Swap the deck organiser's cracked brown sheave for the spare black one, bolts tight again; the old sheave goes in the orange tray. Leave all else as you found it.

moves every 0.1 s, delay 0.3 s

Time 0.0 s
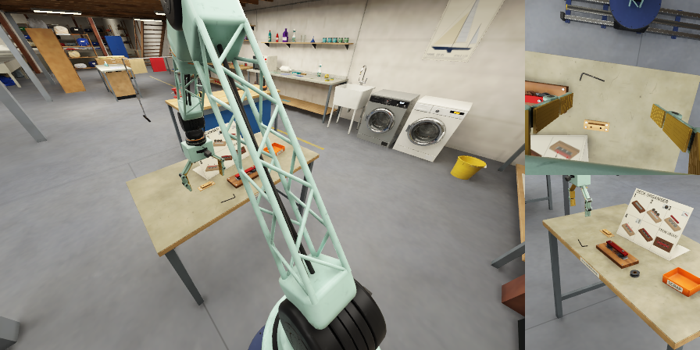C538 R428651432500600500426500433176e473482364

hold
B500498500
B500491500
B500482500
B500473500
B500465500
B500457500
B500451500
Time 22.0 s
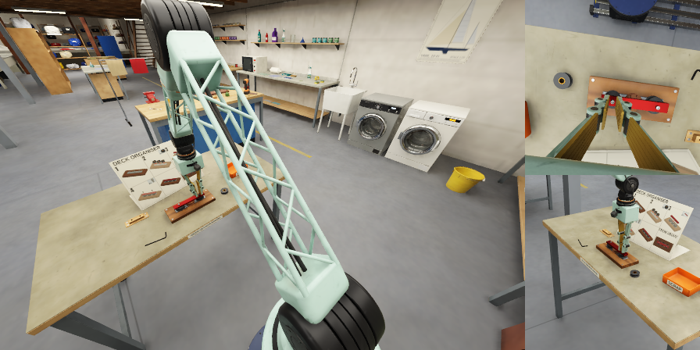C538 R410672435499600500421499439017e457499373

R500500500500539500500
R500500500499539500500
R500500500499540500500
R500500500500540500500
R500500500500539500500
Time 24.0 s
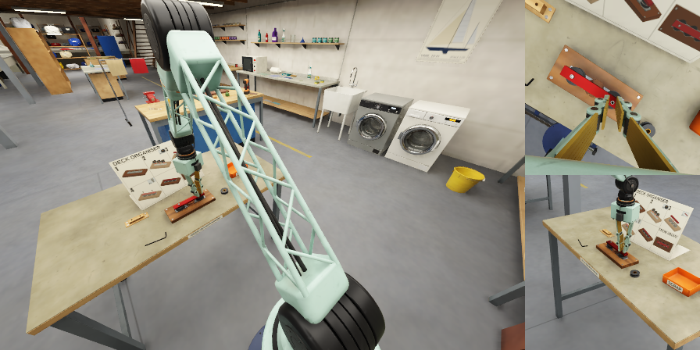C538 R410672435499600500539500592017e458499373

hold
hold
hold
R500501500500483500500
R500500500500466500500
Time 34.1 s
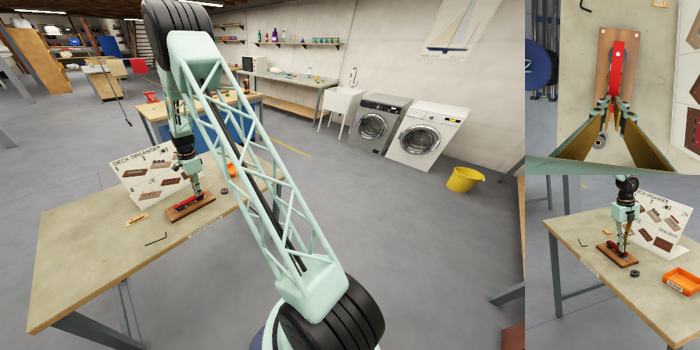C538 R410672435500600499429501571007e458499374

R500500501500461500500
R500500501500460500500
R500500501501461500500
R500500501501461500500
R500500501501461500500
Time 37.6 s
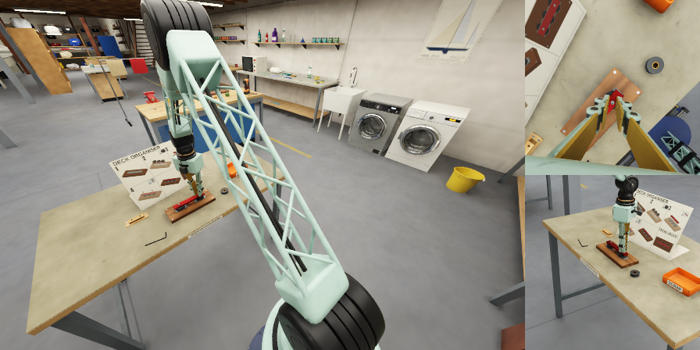C538 R410672435500600500594500467017e457499373

R500500500500539500500
R500500500499539500500
R500500500499539500500
R500500500500539500500
R500500500500540500500
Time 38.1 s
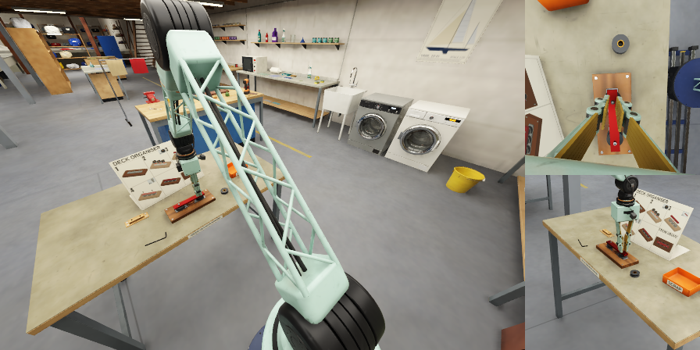C538 R410672435500600500545500411017e457499373

R500500500500540500500
R500500500500539500500
R500500500500539500500
R500500500500539500500
R500500500500539500500
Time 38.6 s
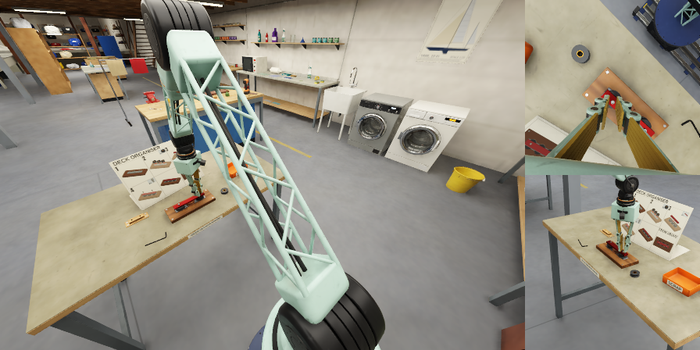C538 R410672435499600500470500404017e458499373

R500500500500539500500
R500500500499540500500
R500500500499540500500
R500500500500539500500
R500500500500539500500
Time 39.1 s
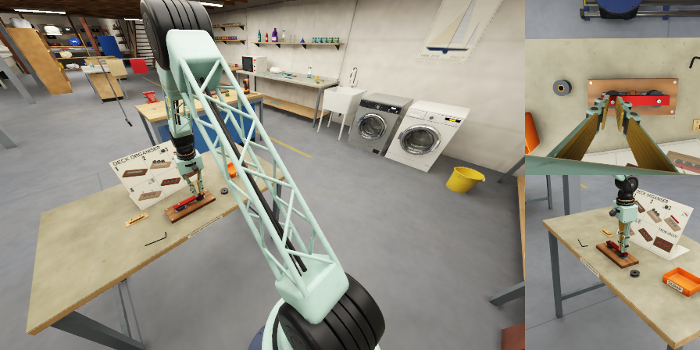C538 R410672435500600500413500451017e457499373

R500500500500539500500
R500500500500539500500
R500500500500539500500
R500500500500539500500
R500500500499539500500
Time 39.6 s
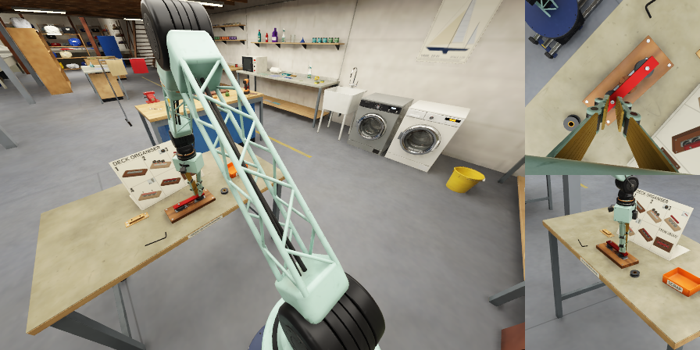C538 R410672435500600500403500525017e458499373

R500500500499539500500
R500500500500540500500
R500500500500540500500
R500500500500539500500
R500500500500539500500
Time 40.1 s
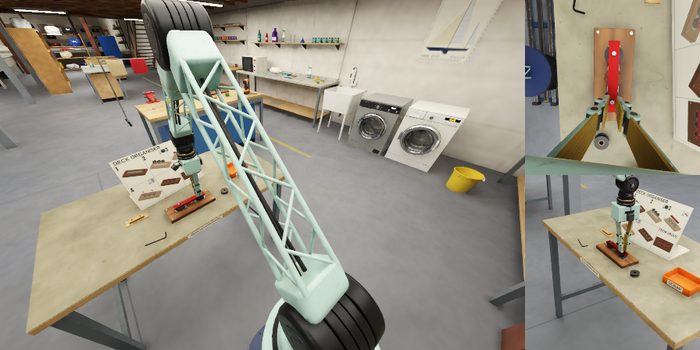C538 R410672435500600499447500585017e458499373

R500500499500539500500
R500500500500530500500
R500500500500519500500
R500499500500510500500
hold
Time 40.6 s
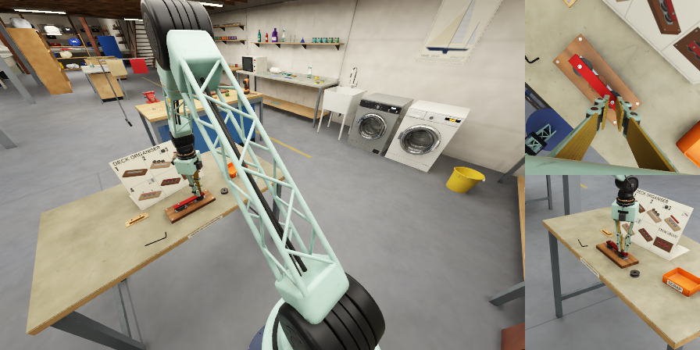C538 R410672435499600500521500598017e458499373

hold
R500500500500499500483
hold
hold
hold
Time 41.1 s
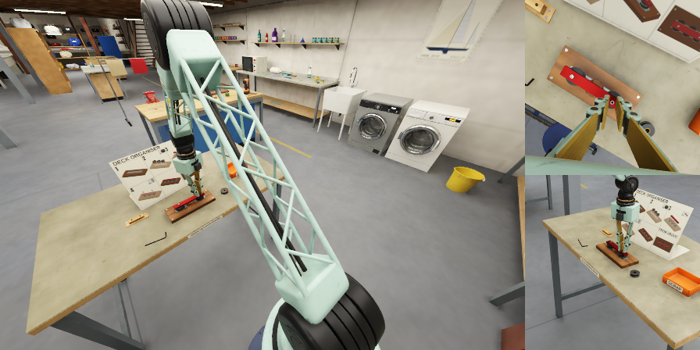C538 R410672435499600500539500592017e458499373

hold
hold
hold
hold
R500500500500484500500
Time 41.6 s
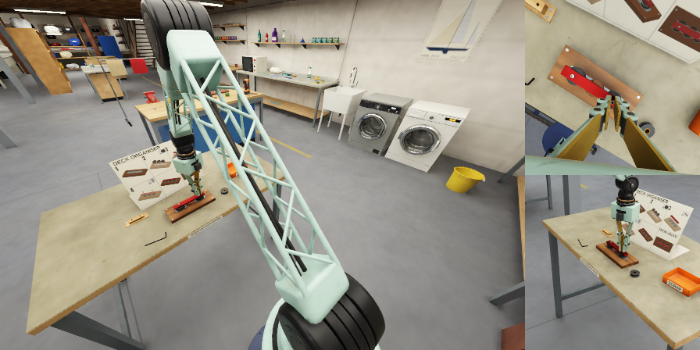C538 R410672435499600500538501592007e458499373

R500500500500467500500
R500500500500461500500
R500500500500461500500
R500500500501461500500
R500500501501460500500
R500500501500461500500
